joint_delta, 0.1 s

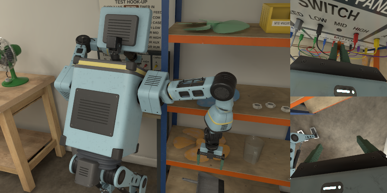R joints 50 115 -97 125 -126 19 -147, 104 -546 713, 0 -1 -100, 0 -100 1, 110. L joints 149 24 -107 107 73 -77 92, 580 82 1061, 66 6 -74, 10 -100 0, 11. Torso joints 380. Base. Camera -914 -599 1611, 83 35 -44, 37 -93 -3

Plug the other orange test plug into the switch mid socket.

R499501500500501499499500 L494497494476497514483489 B500500500
